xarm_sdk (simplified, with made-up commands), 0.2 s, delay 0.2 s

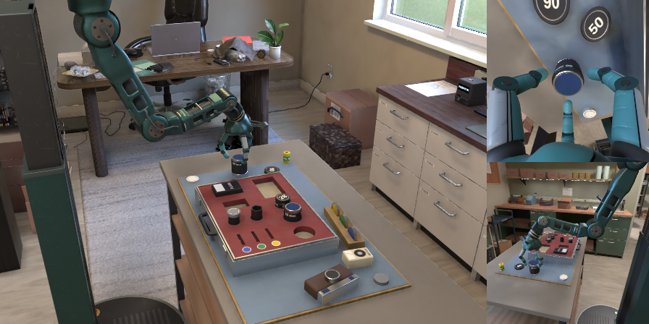R 518 119 86, 0 0 -100, -83 -55 0, 72, tips 0 -44 152, 38 22 153, -38 22 153. Base. Camera 15 -1437 885, 28 85 -45, 95 -32 -1
arm.set_servo_cartesian([518.1, 118.9, 86.4, 179.8, 0.0, -56.5])
arm.set_gripper_position(415)
arm.move_thumb(0.0, -44.5, 152.3)
arm.move_index(38.3, 22.1, 152.6)
arm.move_middle(-38.5, 22.2, 152.7)
base.move(0.0, 0.0, 0.0)

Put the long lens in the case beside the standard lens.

arm.set_servo_cartesian([518.3, 118.2, 71.9, 180.0, 0.3, -56.6])
arm.set_gripper_position(416)
arm.move_thumb(0.0, -44.6, 152.3)
arm.move_index(38.2, 22.5, 152.6)
arm.move_middle(-38.4, 22.7, 152.7)
